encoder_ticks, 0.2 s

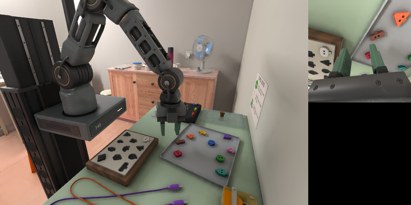R joints 3 30 113 0 37 -115, 480 -21 70, 0 0 -100, 93 38 0, 41. Torso joints 468. Base. Camera 586 -482 377, -31 87 -39, 94 33 -2
2080,2391,3330,2043,2471,745,41,468,0,0,2048

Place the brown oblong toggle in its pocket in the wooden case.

2057,2451,3246,2043,2494,638,41,468,0,0,2048
